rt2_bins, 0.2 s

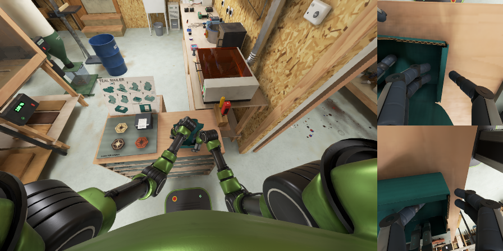R 451 -73 906, -13 37 -92, -99 3 15, 55, tips 0 -37 145, 12 36 147, -12 36 147. L 507 29 921, 7 -1 -100, 7 100 0, 34, tips 0 26 145, 12 -27 147, -12 -25 147. Base. Camera 96 -6 1761, 53 -5 -85, -9 -100 0

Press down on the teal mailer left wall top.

0 128 128 128 128 128 128 110 128 128 128 128 128 128 128 128 128 128 129 144 126 128 128 193 128 126 128 128 130 128 128 130 128 128 128 128
